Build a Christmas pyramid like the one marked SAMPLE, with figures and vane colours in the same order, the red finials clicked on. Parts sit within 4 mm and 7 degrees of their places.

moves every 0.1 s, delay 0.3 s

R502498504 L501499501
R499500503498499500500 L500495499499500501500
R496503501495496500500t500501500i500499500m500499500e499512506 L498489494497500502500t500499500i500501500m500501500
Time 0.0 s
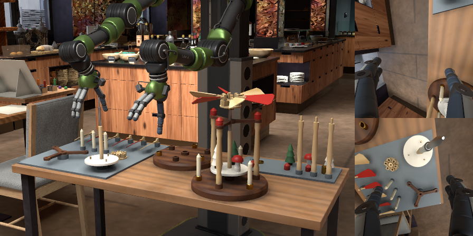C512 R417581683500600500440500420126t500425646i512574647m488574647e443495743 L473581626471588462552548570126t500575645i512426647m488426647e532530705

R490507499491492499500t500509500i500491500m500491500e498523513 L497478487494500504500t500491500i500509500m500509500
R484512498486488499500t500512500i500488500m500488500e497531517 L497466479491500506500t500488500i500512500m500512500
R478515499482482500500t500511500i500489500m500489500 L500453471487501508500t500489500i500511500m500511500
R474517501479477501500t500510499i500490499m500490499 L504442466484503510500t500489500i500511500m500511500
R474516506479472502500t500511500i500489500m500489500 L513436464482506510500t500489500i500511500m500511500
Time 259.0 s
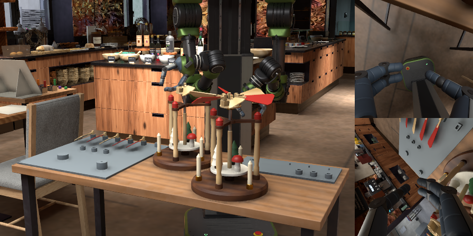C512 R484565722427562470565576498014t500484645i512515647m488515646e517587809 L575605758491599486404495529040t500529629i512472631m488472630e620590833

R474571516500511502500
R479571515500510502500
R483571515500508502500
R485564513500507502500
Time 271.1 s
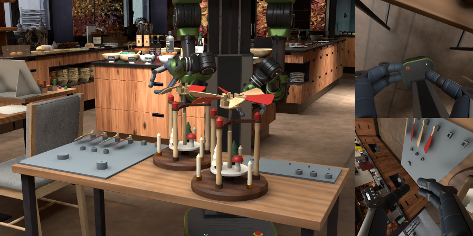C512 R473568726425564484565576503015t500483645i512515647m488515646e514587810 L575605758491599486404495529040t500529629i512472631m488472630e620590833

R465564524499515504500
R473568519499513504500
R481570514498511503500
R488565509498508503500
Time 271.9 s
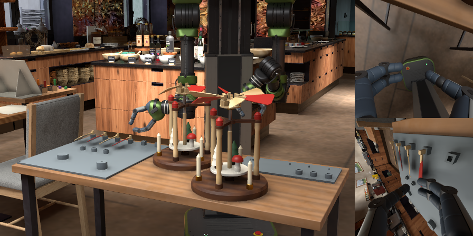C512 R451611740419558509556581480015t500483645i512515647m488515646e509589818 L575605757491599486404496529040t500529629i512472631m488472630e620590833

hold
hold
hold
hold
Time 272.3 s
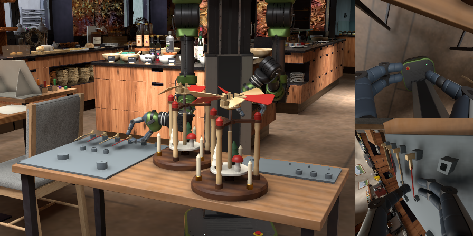C512 R448620741418557510554581479015t500483645i512515647m488515646e509588817 L575605757491599486404496529040t500529629i512472631m488472630e620590833

R496501502499500499500
R491504502499500498500
R487506503499500497500
R485507503
R487506503
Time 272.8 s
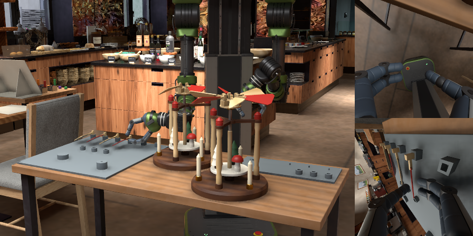C512 R447621741419558509555581478015t500483645i512515647m488515646e509588817 L575605757491599486404496529040t500529629i512472631m488472630e620590833

R489505503
R493503502
hold
R499500501499500500500
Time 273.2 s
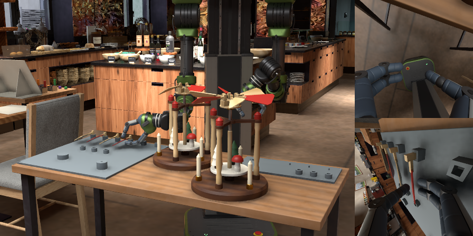C512 R443623742420560509557579478015t500483645i512515647m488515646e508588817 L575605757491599486404496529040t500529629i512472631m488472630e620590833

Rt500503500i500496500m500497500
Rt500504500i500495500m500496500
Ri500495500m500496500
Rt500504500i500495500m500496500
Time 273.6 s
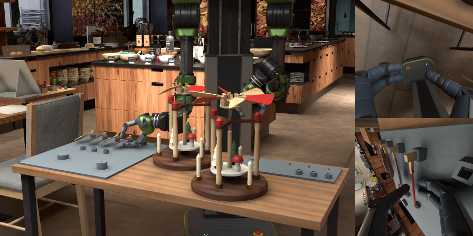C512 R441624742420560509557579478014t500483645i512515647m488515646e508588817 L575605757491599486404496529040t500529629i512472631m488472630e620590833

Rt500504500i500495500m500496500
Rt500504500i500495500m500496500
Rt500504500i500495500m500496500
Rt500499500m500496500
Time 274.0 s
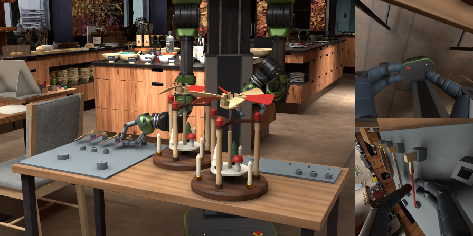C512 R441624742420560509557579477005t500488645i512510647m488511646e508588817 L575605757491599486404496529040t500529629i512472631m488472630e620590833

Rt500503498i500496498m500498499
Rt500510495i500492496m500494497
Rt500518491i500487493m500490494
Rt500518491i500487493m500489494
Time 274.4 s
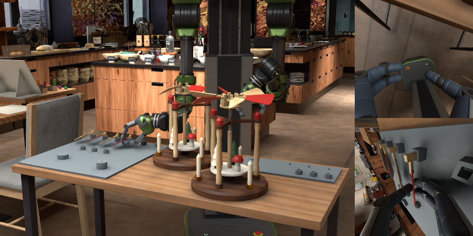C512 R441624742420560509557579477000t500489645i512506647m488507647e508588817 L575605757491599486404496529040t500529629i512472631m488472630e620590833

Ri500486493
Rm500489495
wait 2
R500490501
R500479501499500499500
R501466499493500496500
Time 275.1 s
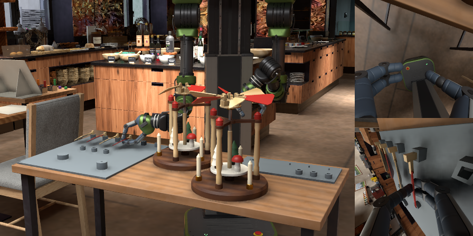C512 R441624742420560509557579477000t500492644i512505646m488506645e508588817 L575605757491599486404496529040t500529629i512472631m488472630e620590833

R503459498485500492500
R506461495474501488500
R508466492465502485500
R511472490460505484500
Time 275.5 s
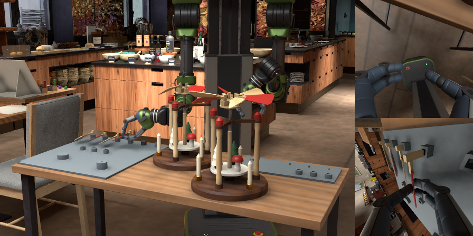C512 R441617741422562506559577474000t500492644i512505646m488506645e508589818 L575605757491599486404496529040t500529629i512472631m488472630e620590833

R512474489458508484500
R514474489457511484500
R515473489458512483500
R515472488458513482500
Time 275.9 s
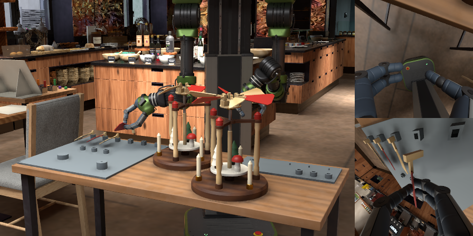C512 R444606738433572482568550447000t500492644i512505646m488506645e508589822 L575605758491599486404496529040t500529629i512472631m488472630e620590833

R516472487459514481500
R516472486459515480500
R517472484460515479500
R517472482461516478500
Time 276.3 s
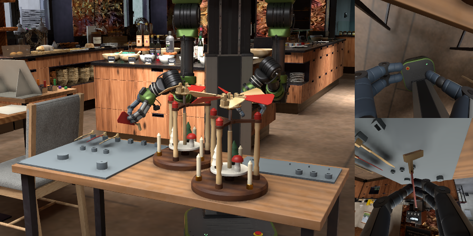C512 R450597732443567452563498422000t500492644i512505646m488506645e508589824 L575605757491599486404496529040t500529629i512472631m488472630e620590833

R517473480462516477500
R517475479463517475500
R517476479465517473500
R517477479467517471500
